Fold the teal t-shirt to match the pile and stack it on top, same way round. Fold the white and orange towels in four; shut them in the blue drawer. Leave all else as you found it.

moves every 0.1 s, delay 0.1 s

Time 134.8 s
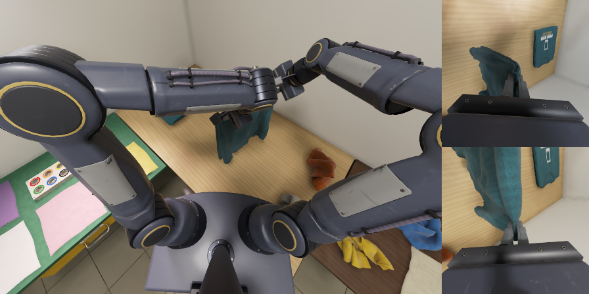C561 R553604372470585544453447571008e579532272 L508604342471585544453447571007e457531286 E503560

hold
hold
hold
hold
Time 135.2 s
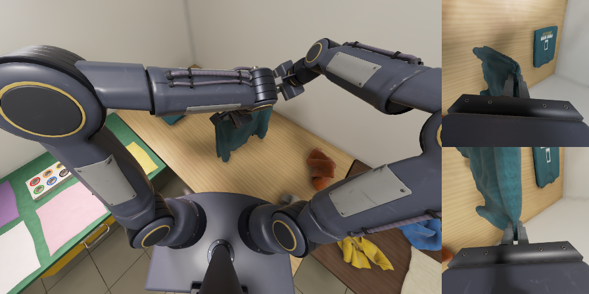C561 R553604372470585544453447571008e579532272 L508604342471585544453447571007e457531286 E503560

hold
hold
hold
hold
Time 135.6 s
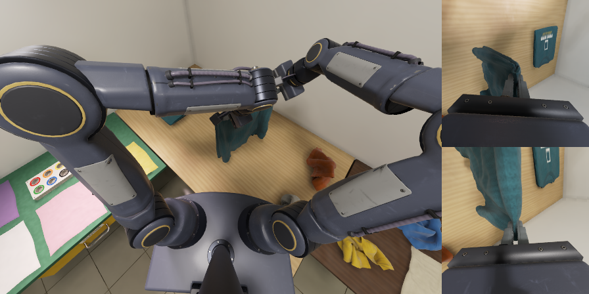C561 R553604372470585544453447571008e579532272 L508604342471585544453447571007e457531286 E503560

hold
hold
hold
hold
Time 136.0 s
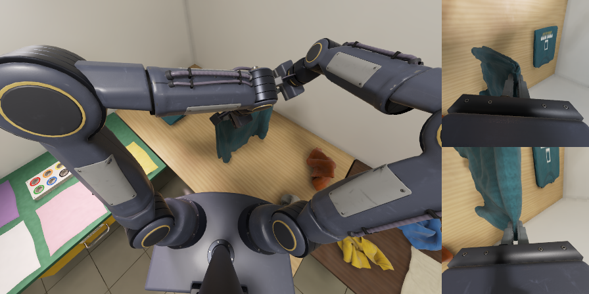C561 R553604372470585544453447571008e579532272 L508604342471585544453447571007e457531286 E503560

hold
hold
hold
hold
hold
